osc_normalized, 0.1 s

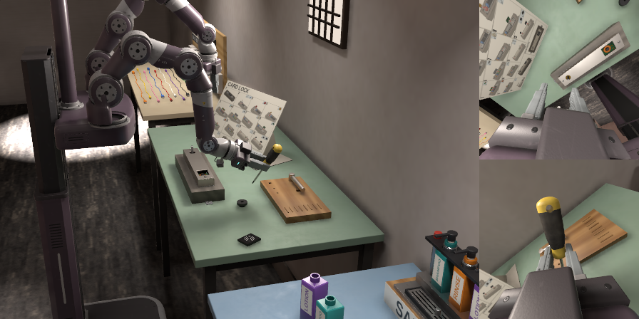R 574 -207 157, 90 -2 -43, -21 -89 -40, 26. L 457 141 330, 4 4 -100, -76 -64 -6, 46. Base. Camera 19 -2016 938, 23 90 -38, 97 -25 0

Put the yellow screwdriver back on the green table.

[-0.079, -0.153, -0.082, 0.070, 0.122, -0.122, 1.00, 0.000, 0.000, 0.000, 0.000, 0.000, 0.000, 0.02, 0.000, 0.000, 0.000]
